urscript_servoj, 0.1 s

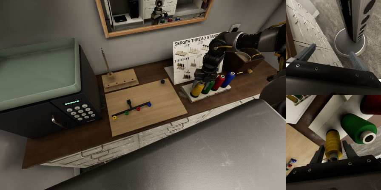R joints 92 66 -124 90 -64 9 -35, 405 -530 1007, -15 9 -98, -52 -85 0, 59. L joints -32 39 -7 125 -72 -20 134, 123 202 909, -9 -66 -75, -57 65 -51, 110. Torso joints 938. Base. Head -22 57. Camera 115 -26 1620, 50 -20 -84, -37 -93 0
servoj([1.6046, 1.1464, -2.1627, 1.5664, -1.1112, 0.1599, -0.6109]) # right
rq_move(118) # right
servoj([-0.5508, 0.6762, -0.1281, 2.1749, -1.2560, -0.3499, 2.3416]) # left
rq_move(0) # left
set_torso([0.938])
set_base([0.000, 0.000, 0.0000])
set_head([-0.3831, 0.9974])

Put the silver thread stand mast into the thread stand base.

servoj([1.6897, 1.1812, -2.1392, 1.6203, -1.2093, 0.1672, -0.6000]) # right
servoj([-0.5533, 0.6764, -0.1268, 2.1746, -1.2544, -0.3491, 2.3386]) # left
set_base([0.000, 0.000, 0.0001])
set_head([-0.3813, 0.9972])
